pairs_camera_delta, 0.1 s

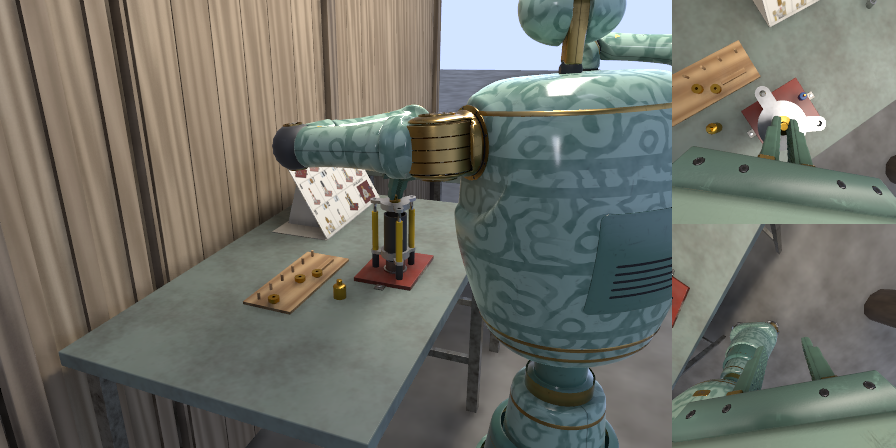R 608 -231 1444, 4 94 35, 89 -19 41, 48. L 145 -75 1406, -11 71 70, 94 -15 31, 10. Base. Camera 654, -4 -93 -36

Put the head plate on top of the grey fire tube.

R: position x=+0 y=+0 z=+0 | L: position x=+1 y=+5 z=+2 rotation rx=+0.1 ry=+0.0 rz=+0.0 grip=-10 | base forward=+0 left=+0 turn_left=+0.0
